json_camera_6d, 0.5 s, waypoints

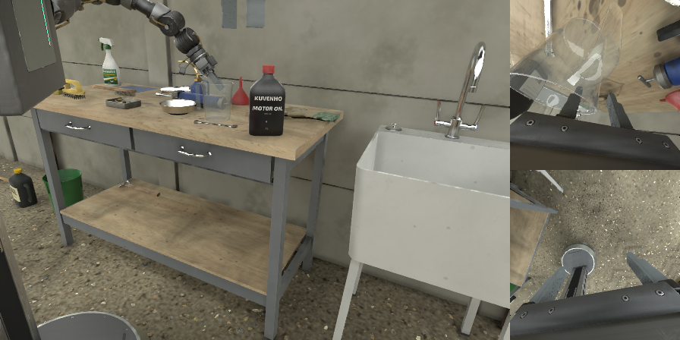R -18 -194 410, -3 92 39, 31 38 -87, 110. L -137 -331 1273, 59 77 25, -1 -30 95, 45. Camera 1215, 3 -92 -39
{"right": {"position": [-0.018, -0.194, 0.410], "rotation": [0.950, -0.092, 0.297, 0.310, 0.378, -0.873], "gripper": 0.110}, "left": {"position": [-0.137, -0.331, 1.273], "rotation": [-0.809, 0.563, 0.171, -0.009, -0.303, 0.953], "gripper": 0.045}}

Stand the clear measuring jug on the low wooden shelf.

{"right": {"position": [-0.018, -0.194, 0.410], "rotation": [0.950, -0.092, 0.297, 0.309, 0.378, -0.872], "gripper": 0.110}, "left": {"position": [-0.136, -0.329, 1.274], "rotation": [-0.808, 0.564, 0.171, -0.010, -0.303, 0.953], "gripper": 0.005}}
